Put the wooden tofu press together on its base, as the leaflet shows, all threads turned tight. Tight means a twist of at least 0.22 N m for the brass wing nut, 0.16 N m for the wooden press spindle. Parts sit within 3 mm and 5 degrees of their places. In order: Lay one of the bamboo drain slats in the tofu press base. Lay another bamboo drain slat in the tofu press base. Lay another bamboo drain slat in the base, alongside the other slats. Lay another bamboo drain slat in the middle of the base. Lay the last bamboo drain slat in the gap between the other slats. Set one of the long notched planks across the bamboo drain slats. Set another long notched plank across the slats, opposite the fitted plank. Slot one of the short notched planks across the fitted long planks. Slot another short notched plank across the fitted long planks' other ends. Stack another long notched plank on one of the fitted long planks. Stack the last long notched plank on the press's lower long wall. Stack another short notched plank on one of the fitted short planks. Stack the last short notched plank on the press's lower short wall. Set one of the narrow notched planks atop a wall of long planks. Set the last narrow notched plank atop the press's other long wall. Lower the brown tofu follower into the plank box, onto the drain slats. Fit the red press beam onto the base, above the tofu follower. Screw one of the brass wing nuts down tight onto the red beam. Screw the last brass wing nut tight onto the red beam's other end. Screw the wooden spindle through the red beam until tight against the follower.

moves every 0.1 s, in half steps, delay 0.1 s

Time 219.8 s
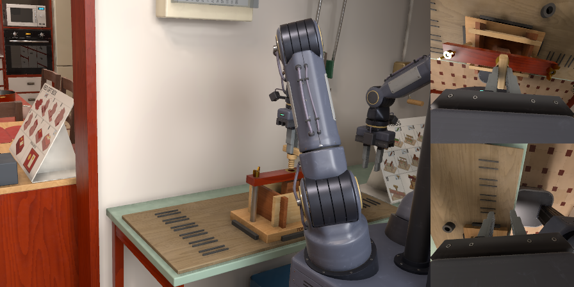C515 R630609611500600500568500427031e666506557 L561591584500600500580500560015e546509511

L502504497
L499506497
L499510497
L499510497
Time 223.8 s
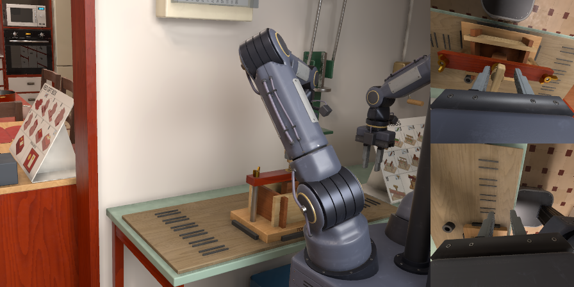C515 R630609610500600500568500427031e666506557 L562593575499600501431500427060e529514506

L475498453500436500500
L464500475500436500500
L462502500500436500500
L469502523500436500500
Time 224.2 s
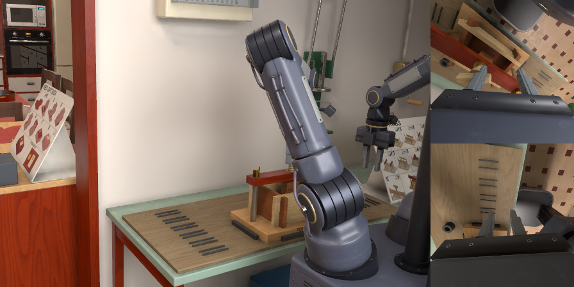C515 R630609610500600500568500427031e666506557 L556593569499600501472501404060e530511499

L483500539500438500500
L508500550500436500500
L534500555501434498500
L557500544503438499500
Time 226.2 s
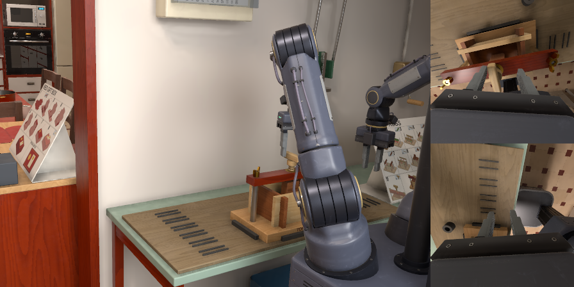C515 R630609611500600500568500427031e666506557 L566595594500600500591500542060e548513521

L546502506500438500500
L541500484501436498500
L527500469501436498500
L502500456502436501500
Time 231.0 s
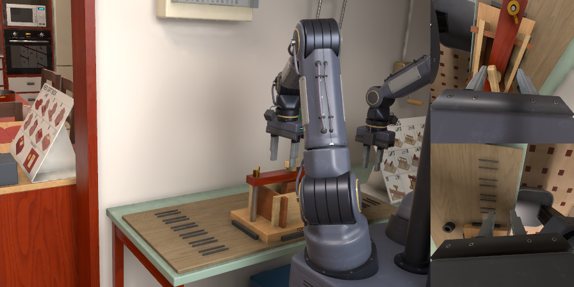C515 R630609611500600500568500427031e666506557 L554599583499600500432499574060e556507511

L537504502
L535504501
L523502501
hold
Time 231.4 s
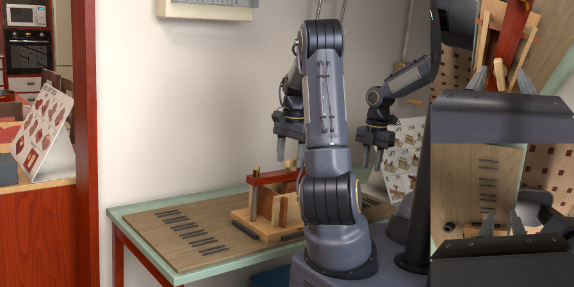C515 R630609611500600500568500427031e666506557 L561600584499600500432499574060e559507513

hold
L499498497500500500460
L499498497500500500460
L499498497500500500460
hold
L499500497501500498460
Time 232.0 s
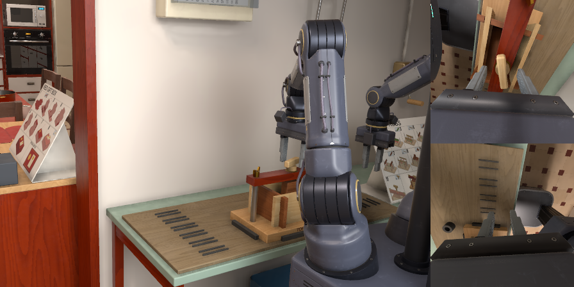C515 R630609611500600500568500427031e666506557 L561600584499600500432499574052e559507513

L499500497501500498460
L499498497500500500470
hold
hold
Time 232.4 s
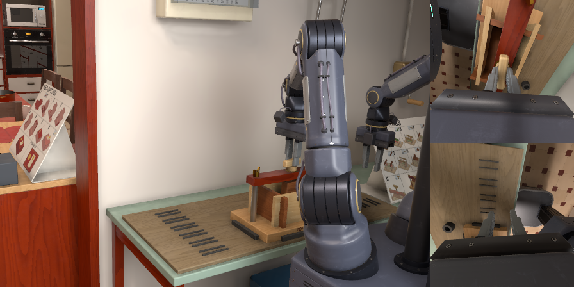C515 R630609611500600500568500427031e666506557 L561600584500600500432500574015e559507513

hold
L502498497500506500500
L502498497502534501500
L502498497502564501500
L502498497499582502500
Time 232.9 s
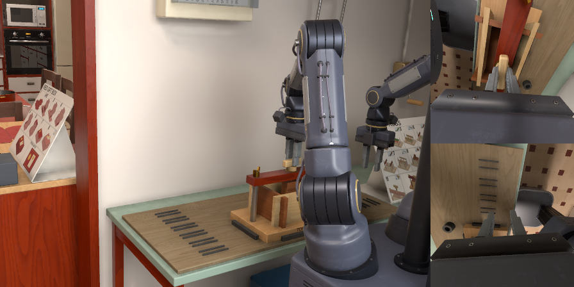C515 R630609611500600500568500427031e666506557 L561600584500600501445499583015e557508513

L502498497499582502500
L501498498500572500500
L501498498500552500500
L501498498502544501500
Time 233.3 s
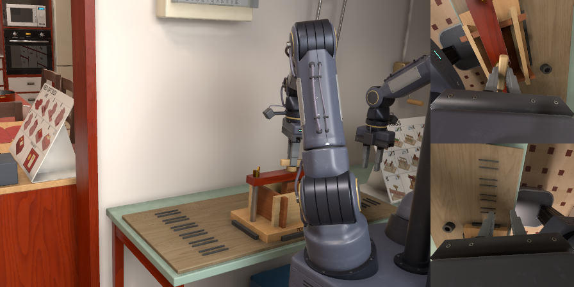C515 R630609611500600500568500427031e666506557 L561600584500600500494500600015e553508513

L501498498502542501500
L501498498501542503500
L501498498502542501500
L501498498502542501500
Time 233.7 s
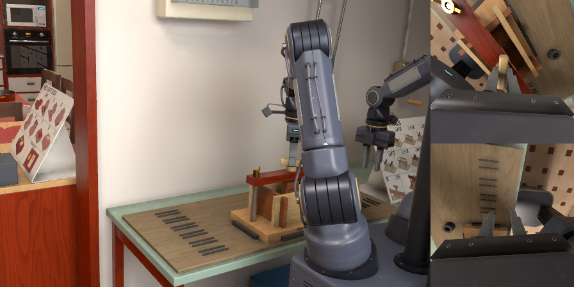C515 R630609611500600500568500427031e666506557 L561600584500600500523500597015e551509513

L501498498502542501500
L501498498502542501500
L501498498502542501500
L501498498502542501500
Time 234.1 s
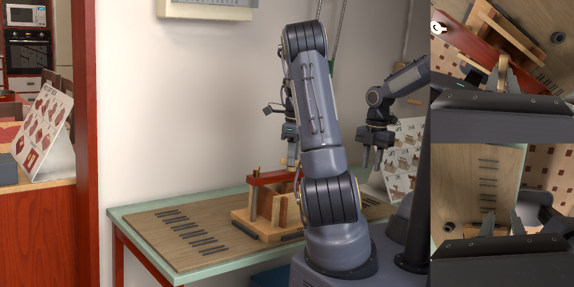C515 R630609611500600500568500427031e666506557 L561600584500600500551500586015e549509513

L501498498502542501500
L501498498502542501500
L501498498502540501500
L501498498500492500500
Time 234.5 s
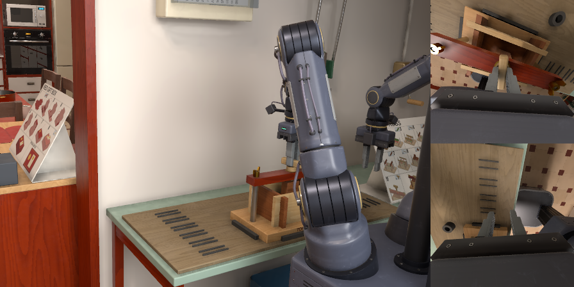C515 R630609611500600500568500427031e666506557 L561600584500600500574500568015e547510513

hold
hold
hold
hold
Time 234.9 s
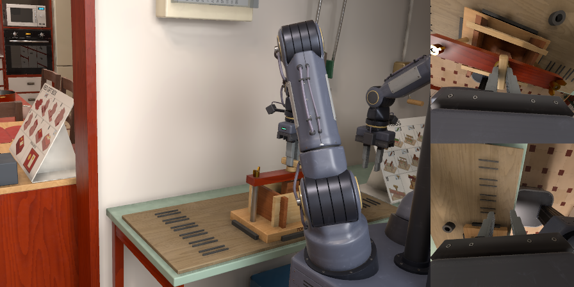C515 R630609611500600500568500427031e666506557 L561600584500600500569500572015e547509513

L501498498500498500514
hold
hold
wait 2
L498500496
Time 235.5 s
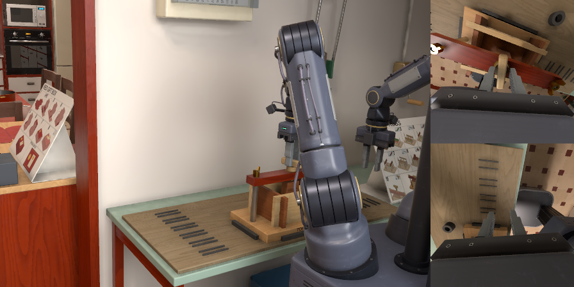C515 R630609611500600500568500427031e666506557 L561600584500600500569500573029e547509514

hold
hold
hold
L501478498
L498452496500498500500
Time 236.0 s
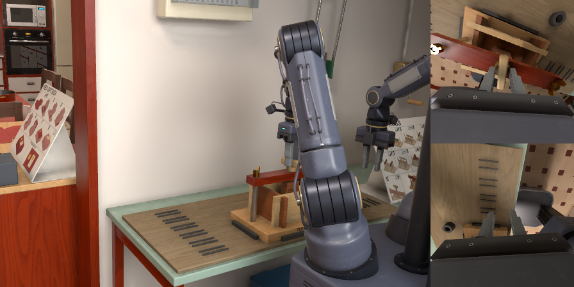C515 R630609611500600500568500427031e666506557 L561600584500600500569500573029e547509513

L491428487
L477420476
L454430457
L431452437
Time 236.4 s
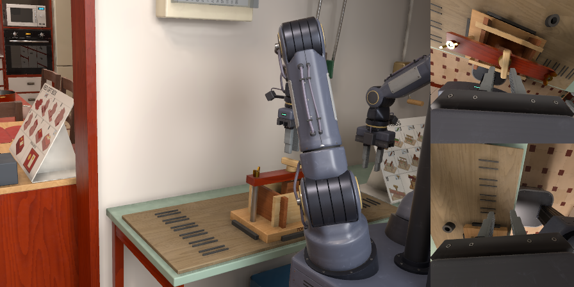C515 R630609611500600500568500427031e666506557 L558585581500600500568500573029e545507504

L420474425
L415484422
L413488421
L420488425
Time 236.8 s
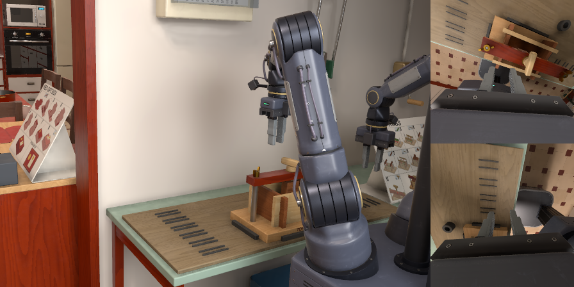C515 R630609611500600500568500427031e666506557 L541580566500600500568500573029e540505487

L436490440
L456494458
L478498479
L494498491
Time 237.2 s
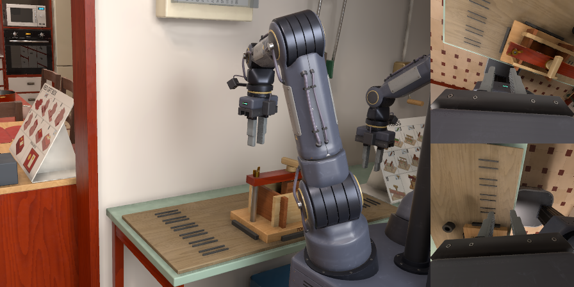C515 R630609611500600500568500427031e666506557 L529579555500600500568500573029e539505479

hold
hold
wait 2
L503500499
hold
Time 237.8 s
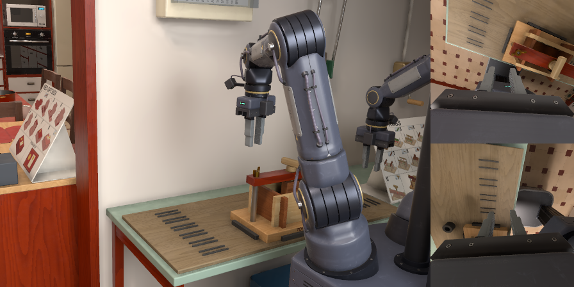C515 R630609611500600500568500427031e666506557 L529579555500600500568500573029e539505479

hold
hold
hold
hold
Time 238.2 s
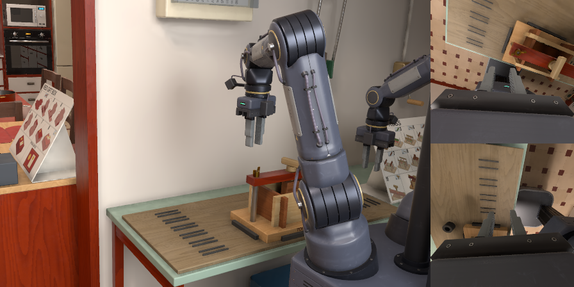C515 R630609611500600500568500427031e666506557 L529579555500600500568500573029e539505479

hold
hold
hold
hold
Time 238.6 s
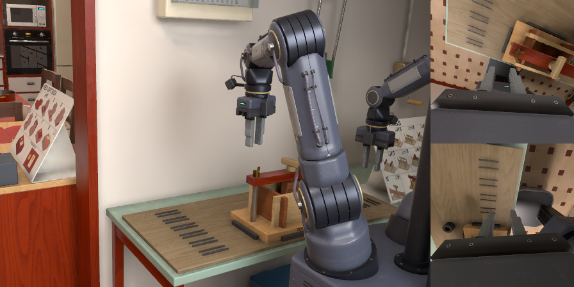C515 R630609611500600500568500427031e666506557 L529579555500600500568500573029e539505479

hold
hold
hold
hold
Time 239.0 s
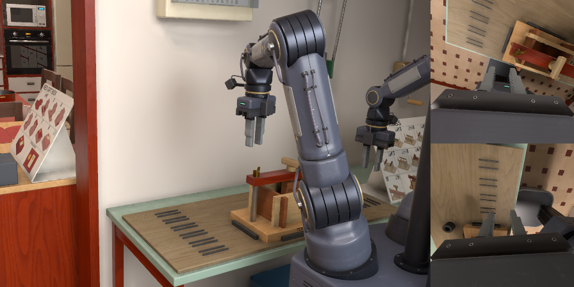C515 R630609611500600500568500427031e666506557 L529579555500600500568500573029e539505479

done
